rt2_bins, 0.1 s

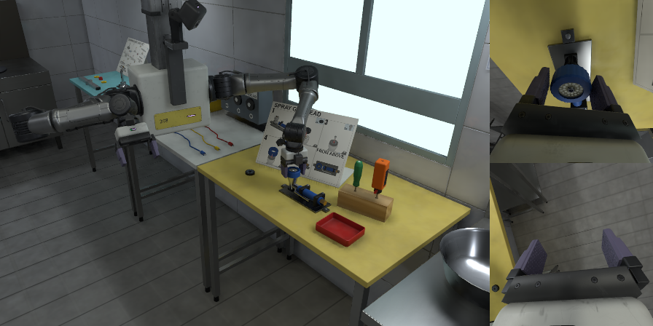R 498 -270 319, 63 3 -78, 6 -100 1, 94. L 469 338 93, 0 -1 -100, 15 99 0, 68. Base. Camera 1659 -509 884, -79 41 -46, 47 88 -1

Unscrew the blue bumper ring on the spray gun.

0 128 126 128 129 127 127 0 128 128 128 129 128 106 131 128 128 128
